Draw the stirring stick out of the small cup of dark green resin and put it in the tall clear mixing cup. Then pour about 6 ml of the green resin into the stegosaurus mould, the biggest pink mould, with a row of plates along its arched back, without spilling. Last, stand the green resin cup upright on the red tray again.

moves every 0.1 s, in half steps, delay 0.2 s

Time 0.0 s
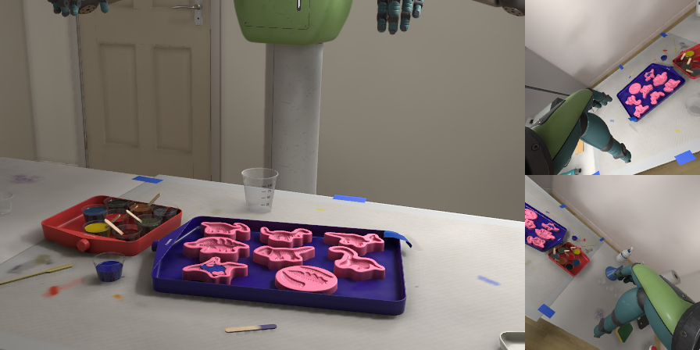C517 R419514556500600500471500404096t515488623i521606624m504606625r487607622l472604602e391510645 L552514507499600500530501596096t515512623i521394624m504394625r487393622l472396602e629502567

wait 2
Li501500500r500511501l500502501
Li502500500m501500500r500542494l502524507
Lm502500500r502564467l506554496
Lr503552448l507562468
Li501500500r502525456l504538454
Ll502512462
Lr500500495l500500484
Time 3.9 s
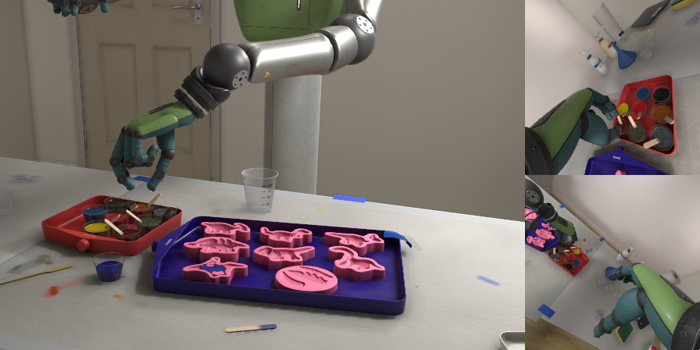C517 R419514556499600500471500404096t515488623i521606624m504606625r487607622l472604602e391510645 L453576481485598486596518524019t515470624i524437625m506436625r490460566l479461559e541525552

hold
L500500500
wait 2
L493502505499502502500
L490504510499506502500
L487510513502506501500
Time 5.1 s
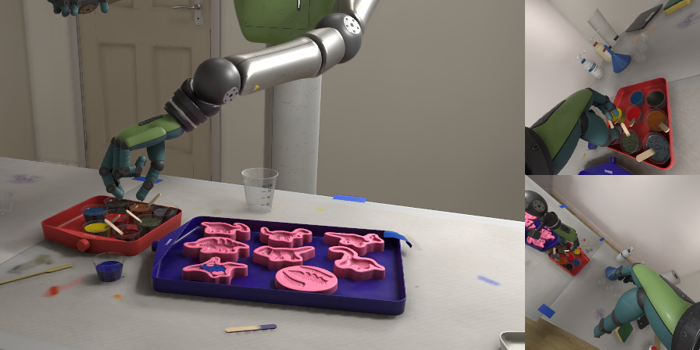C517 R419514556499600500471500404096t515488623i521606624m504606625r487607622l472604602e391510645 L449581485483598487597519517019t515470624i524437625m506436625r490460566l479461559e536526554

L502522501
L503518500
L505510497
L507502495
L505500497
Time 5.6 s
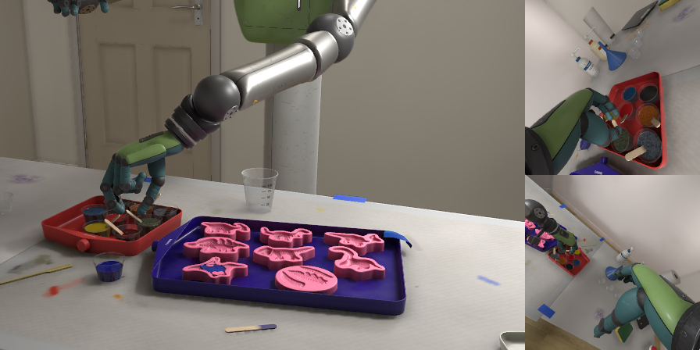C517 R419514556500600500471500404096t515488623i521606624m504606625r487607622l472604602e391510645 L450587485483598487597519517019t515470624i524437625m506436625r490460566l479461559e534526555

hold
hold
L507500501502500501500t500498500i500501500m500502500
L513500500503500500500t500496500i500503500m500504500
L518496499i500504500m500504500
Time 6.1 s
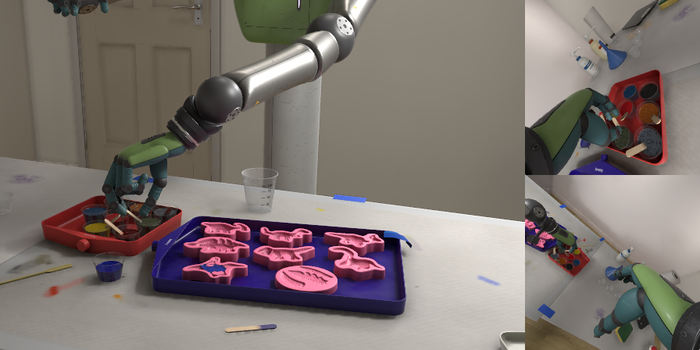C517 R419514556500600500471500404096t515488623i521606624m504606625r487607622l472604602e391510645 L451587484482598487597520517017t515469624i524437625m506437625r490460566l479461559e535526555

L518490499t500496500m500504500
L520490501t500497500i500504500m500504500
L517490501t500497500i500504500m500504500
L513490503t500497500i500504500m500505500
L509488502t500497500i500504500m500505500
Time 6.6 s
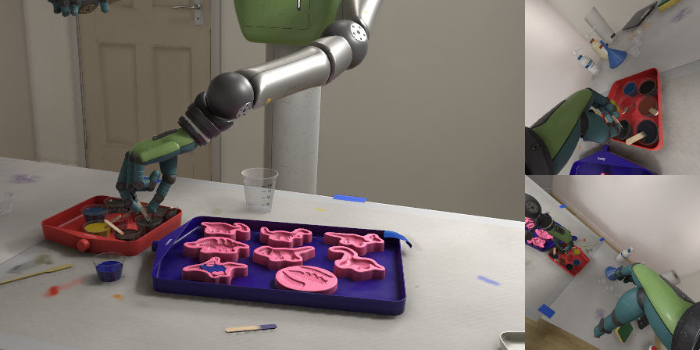C517 R419514556500600500471500404096t515488623i521606624m504606625r487607622l472604602e391510645 L455584484483598488597519517007t515464624i524442625m506443625r490460566l479461559e542529554

L504488501t500496500i500504500m500505500
L503488500i500504500
L503492500t500496500i500504500
Lt500499500i500501500
Lt500496499i499502499m500503499
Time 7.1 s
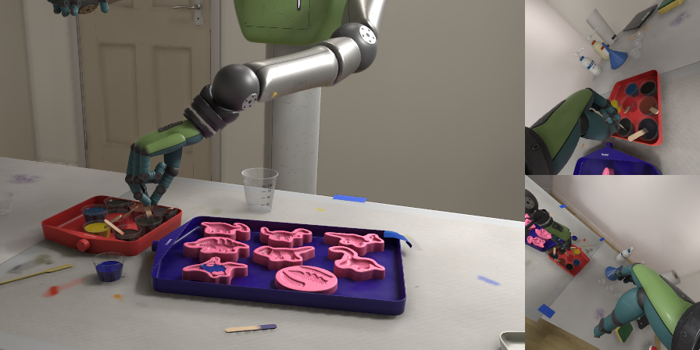C517 R419514556500600500471500404096t515488623i521606624m504606625r487607622l472604602e391510645 L457581485483598488597519517000t515460624i524448625m506449625r490460566l479461559e545530554

Lt501491497i499504498m500505498r500500497l500500498
Lt501489496i499505498m500506497l501500497
Lr500500497
Lr500500497l501499497
Lt500495498i499502499m499502498r500500497
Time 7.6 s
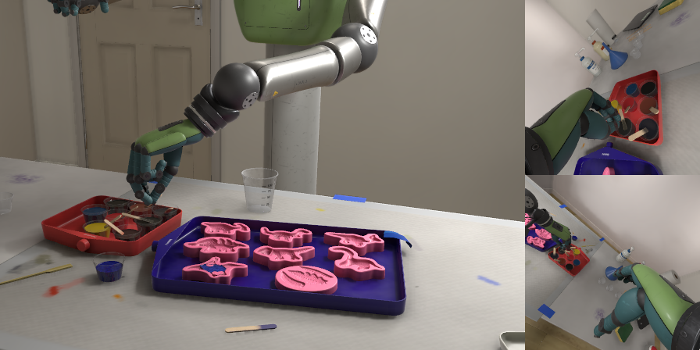C517 R419514556500600500471500404096t515488623i521606624m504606625r487607622l472604602e391510645 L457581485483598488597519517000t516457624i524449625m507451625r490460563l479461557e545530554

Lt500498500i499501500m499501500r500500497l500500498
Lr500499498l500499498
L500496500502494501500l500499499
L498492499502488501500t500497499i500502499m500502499r500498500l500499500e515500497
L500488497503480503500t500496499i500503499l500500501
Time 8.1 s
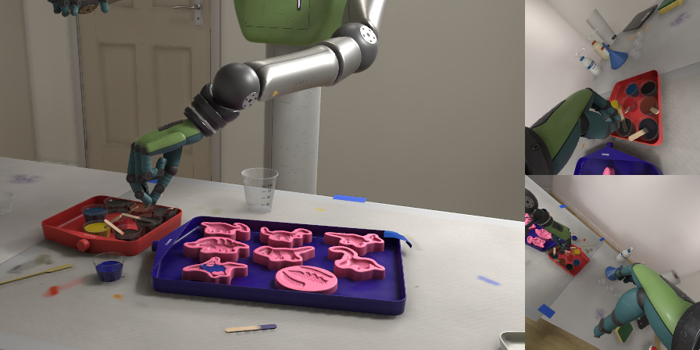C517 R419514556500600500471500404096t515488623i521606624m504606625r487607622l472604602e391510645 L457581485483598488596519520000t515458624i523448625m506450625r490459560l479459553e546530554

L498482499505472504500
L498480499506470502500
L497480497506472502500
L498484499505476504500
L500490500503482503500r500500501
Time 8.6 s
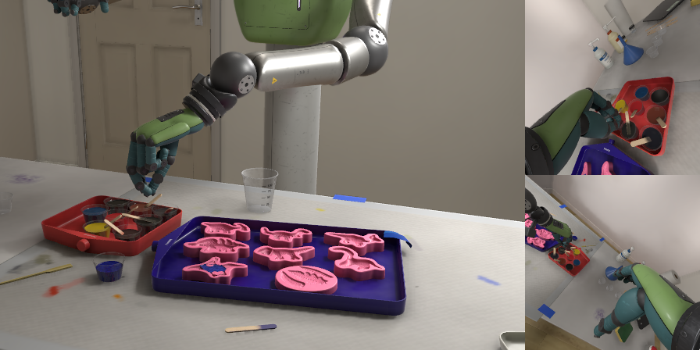C517 R419514556500600500471500404096t515488623i521606624m504606625r487607622l472604602e391510645 L456576484483598489587520544000t515458625i524449625m506450625r490458560l478460554e550531553

L498494499l501500501
hold
L500500500500498500500
hold
L500500500500500500500
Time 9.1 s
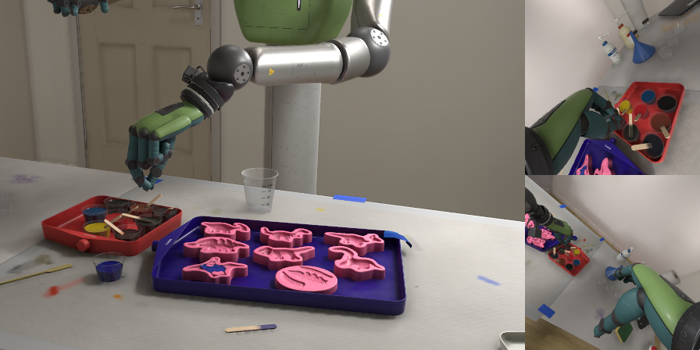C517 R419514556500600500471500404096t515488623i521606624m504606625r487607622l472604602e391510645 L456575484483598489584520550000t515458625i524449625m506450625r490458561l479460555e551532553

hold
hold
hold
hold
hold
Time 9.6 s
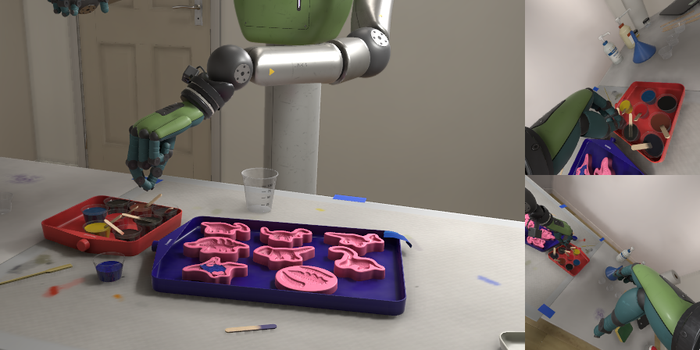C517 R419514556500600500471500404096t515488623i521606624m504606625r487607622l472604602e391510645 L456575484483598489584520550000t515458625i524449625m506450625r490458561l479460555e551532553

hold
hold
hold
hold
hold
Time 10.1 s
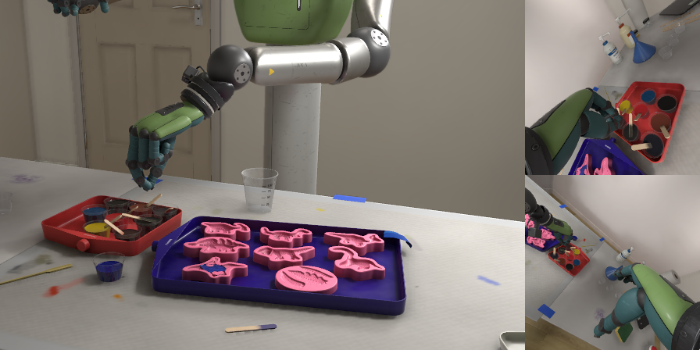C517 R419514556500600500471500404096t515488623i521606624m504606625r487607622l472604602e391510645 L456575484483598489584520550000t515458625i524449625m506450625r490458561l479460555e551532553

hold
hold
hold
Lt500499499i500498500
Lt499512502i500484503m499508490r500501500
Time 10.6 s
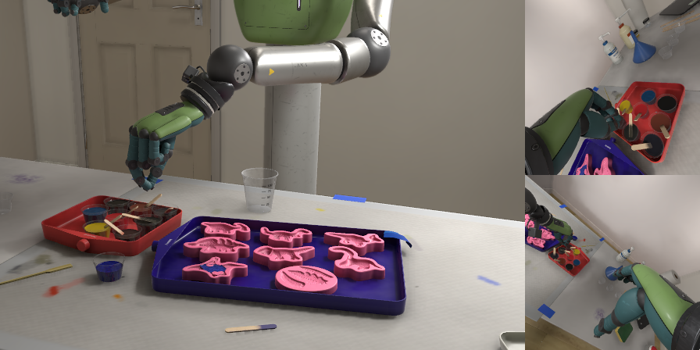C517 R419514556500600500471500404096t515488623i521606624m504606625r487607622l472604602e391510645 L456575484483598489584520550000t515458625i524449625m506450625r490458561l479460555e551532553

Lt500525503i498465503m499513473r500501501l500501501
Lt497544500i495456500m499508458r500501503l500500502
Lt500538499i493465497m501498461r500502503l500500502
Lt501528496i495477495r500501503l500500502
Lt501516497i495489497l500500502
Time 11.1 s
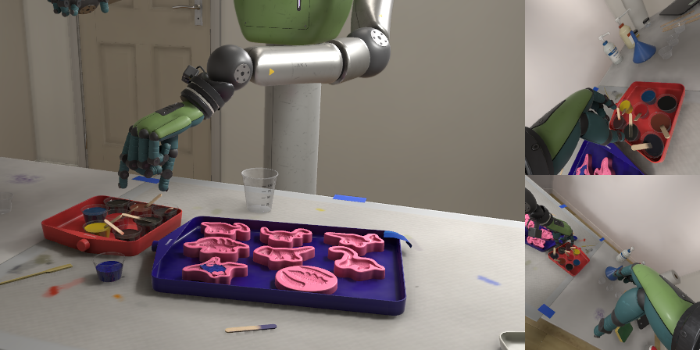C517 R419514556500600500471500404096t515488623i521606624m504606625r487607622l472604602e391510645 L456575484483598489584520550056t514501626i519402626m505459579r490460564l479460557e551532553

hold
Lr500499501l500501501
Lt500499500i499501500l500501501
L500500500502496501500t500490501i500505501
L500500500502488501500t500484502i500510501
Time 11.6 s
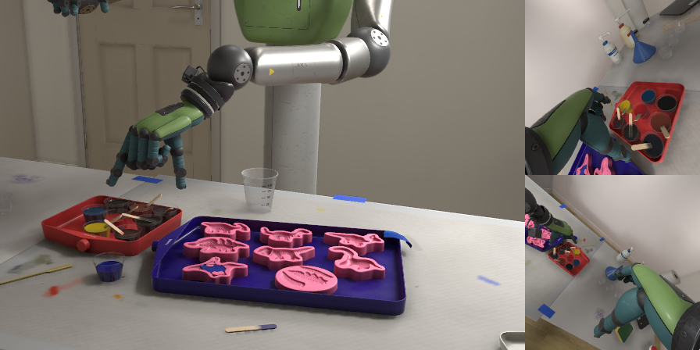C517 R419514556500600500471500404096t515488623i521606624m504606625r487607622l472604602e391510645 L456575484483598489584520550070t515512623i515396624m506457575r490460566l479461559e551532553

L500500500504480501500t500485501i500510500
L499500502506472502500t500487500i500507499
L499502502506468502500t500489500i500508499
L500502500507466503500t500489500i500511500
L501500498507466503500t500495500i500512500
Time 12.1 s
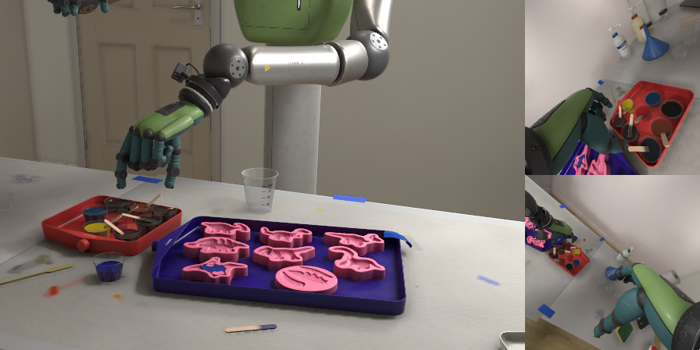C517 R419514556500600500471500404096t515488623i521606624m504606625r487607622l472604602e391510645 L456575484484598490569519569040t515489624i515413625m506457575r490460566l479461559e551534555

L500498500506466502500t500497500i500505500
L499500502506464502500t500498500i500504500
L500502500507466503500t500502500i500501500
L500500500507466503500t500498500i500506500m500500499r500500499
L500500500506466502500i500501500r499500500
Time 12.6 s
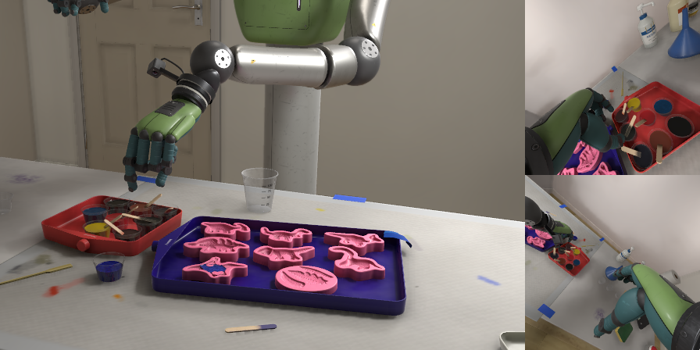C517 R419514556500600500471500404096t515488623i521606624m504606625r487607622l472604602e391510645 L456575484483598491545515588031t515485625i515422625m506457575r490460566l479461559e546537558

L499500502506466502500t500496500i500504500
L500500500506466502500t500499500i500499500
L500500500506466502500
L500500500507466503500e475490503
L500500500507466503500
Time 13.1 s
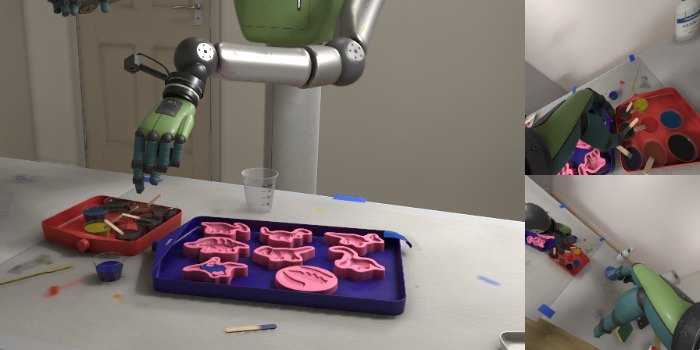C517 R419514556499600500471500404096t515488623i521606624m504606625r487607622l472604602e391510645 L456575484483598493511509599028t515483625i515424625m506457574r490460566l478461559e539537561

L500502500506466502500
L499510502506470502500
L500524500504476501500
L503534500503484500500
L499532502502494501500
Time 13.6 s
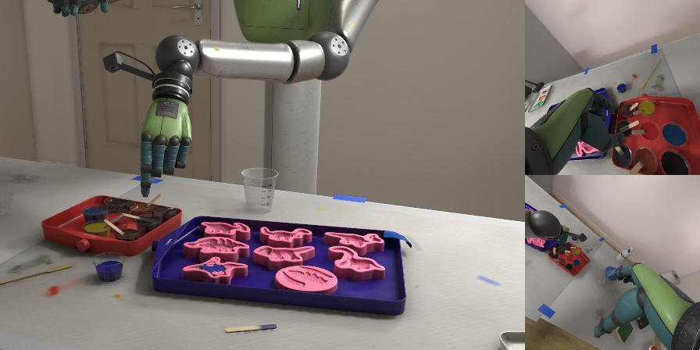C517 R419514556499600500471500404096t515488623i521606624m504606625r487607622l472604602e391510645 L456579484483598493483504599028t515483625i515424625m506457574r490460566l478461559e532535563

L500524500
L500510500500500500500
hold
hold
hold
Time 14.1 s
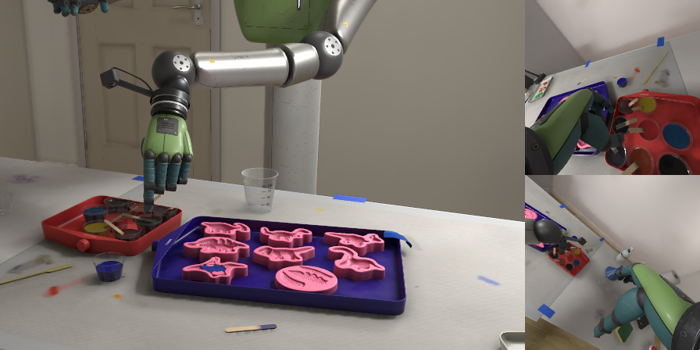C517 R419514556500600500471500404096t515488623i521606624m504606625r487607622l472604602e391510645 L456583484482598494482503598028t515483625i515424625m506457574r490460566l478461559e530535564

hold
hold
L498508499
L498516499
L498518499
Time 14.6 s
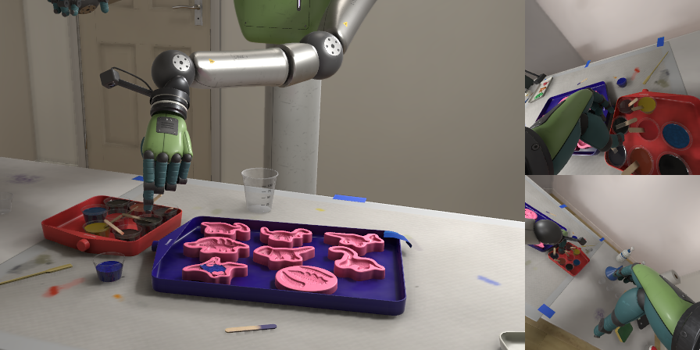C517 R419514556500600500471500404096t515488623i521606624m504606625r487607622l472604602e391510645 L456584484482598494482503598028t515483625i515424625m506457574r490460566l478461559e530535564

L498518499
L498516499
L500516500
L500516500
L500516500
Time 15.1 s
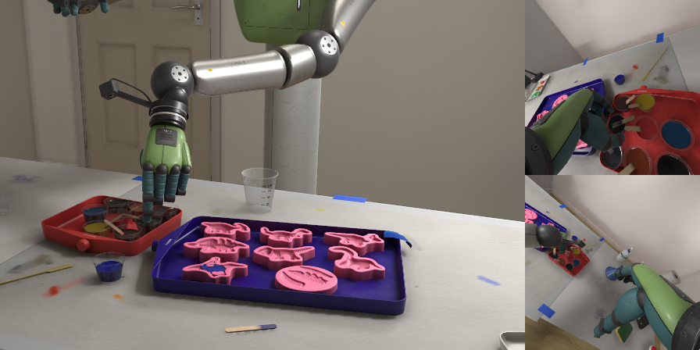C517 R419514556500600500471500404096t515488623i521606624m504606625r487607622l472604602e391510645 L456588484482598494482503598028t515483625i515424625m506457574r490460566l478461559e528535564

L500508500
hold
hold
Lt500497500i500503500
Lt500492500i500508500
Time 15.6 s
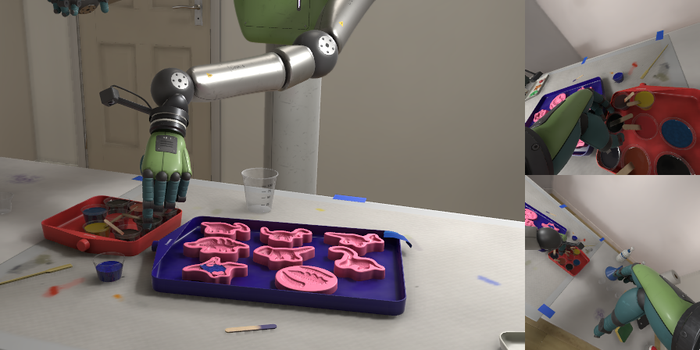C517 R419514556500600500471500404096t515488623i521606624m504606625r487607622l472604602e391510645 L456590484482598494482503598028t515483625i515424625m506457574r490460566l478461559e528535565

Lt500497500i500503500
Lt500494499i500505499m500500498r500500498l501500498
Lm500500497r500500497
Lt500493499i500507499m500500497l501500497
Lm500500497r500500497
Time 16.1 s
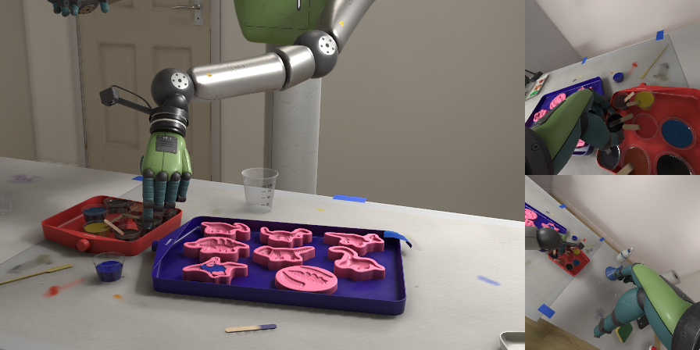C517 R419514556500600500471500404096t515488623i521606624m504606625r487607622l472604602e391510645 L456590484482598494482503598023t515480624i515426625m506457572r490460564l479461558e528535565

Li501507499m500500497r500500497l500500498
Lm500500497l500499498
L500498500
L500488500m500499498r500499498l500499498
L500480500
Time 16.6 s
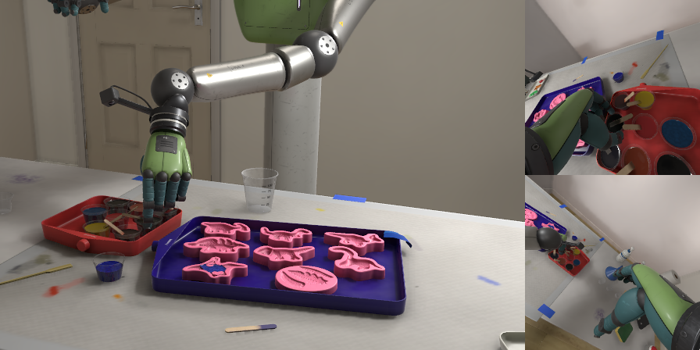C517 R419514556500600500471500404096t515488623i521606624m504606625r487607622l472604602e391510645 L456590484482598494482503598023t515480625i515427625m506457568r490460561l478460555e528535565

L500472500
L501466498
L500462500
L499460502
L503460513501498498500
